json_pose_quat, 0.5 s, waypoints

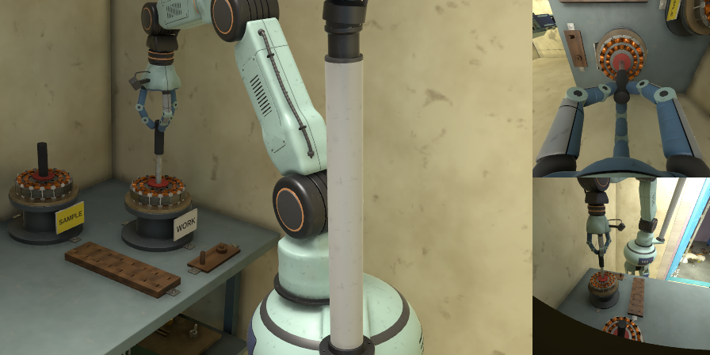R 360 -414 299, 0 0 -100, 55 -84 0, 17, tips 0 -15 146, 14 8 145, -15 9 145. Base. Camera 6 1157 806, 5 -93 -37, -99 -8 7
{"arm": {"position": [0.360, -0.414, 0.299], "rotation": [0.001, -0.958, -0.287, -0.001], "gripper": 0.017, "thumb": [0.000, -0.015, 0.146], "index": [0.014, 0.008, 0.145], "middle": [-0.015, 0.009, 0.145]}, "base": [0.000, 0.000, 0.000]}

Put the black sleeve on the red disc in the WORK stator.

{"arm": {"position": [0.360, -0.414, 0.238], "rotation": [0.001, -0.959, -0.283, 0.000], "gripper": 0.002, "thumb": [0.000, -0.002, 0.139], "index": [-0.002, -0.001, 0.136], "middle": [0.002, -0.001, 0.136]}}
